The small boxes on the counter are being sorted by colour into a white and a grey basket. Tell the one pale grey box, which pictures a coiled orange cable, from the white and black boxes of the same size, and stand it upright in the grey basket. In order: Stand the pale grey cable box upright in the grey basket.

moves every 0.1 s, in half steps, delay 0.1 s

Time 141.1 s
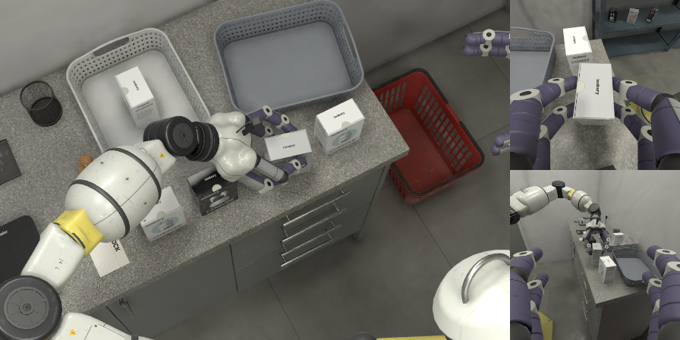C569 R626865437402518487485493599202t529383735i529616735m471616735r471384735e743931369 L519913426573567517523500403054t529539734i529459734m471459734r471539734e401825314

L503388513e517456493
L502392528e522458506
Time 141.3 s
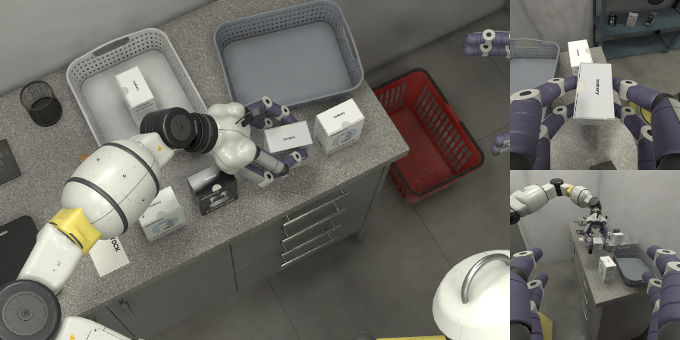C569 R626865437402518487485493599202t529383735i529616735m471616735r471384735e743931369 L519902427573567517523500403054t529539734i529459734m471459734r471539734e402820312

L503406539
L505432545
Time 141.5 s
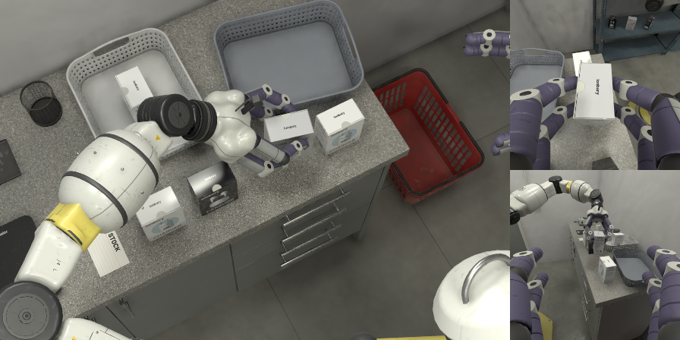C569 R626865437402518487485493599202t529383735i529616735m471616735r471384735e743931369 L519891429572567517523500403054t529539734i529459734m471459734r471539734e404816312

L505462536
L500484522
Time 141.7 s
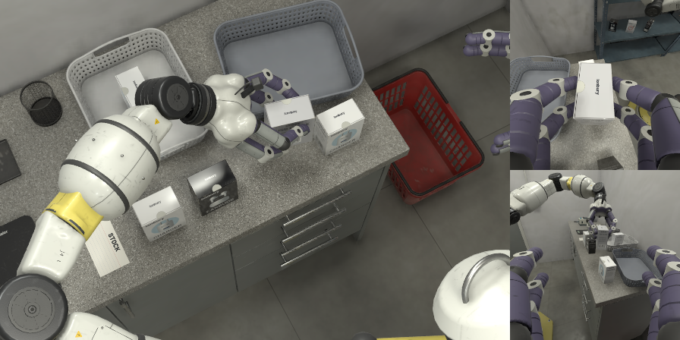C569 R626865437403518487485493599202t529383735i529616735m471616735r471384735e743930369 L520883434572567516523499403054t529539734i529459734m471459734r471538734e407812315

hold
L500498500
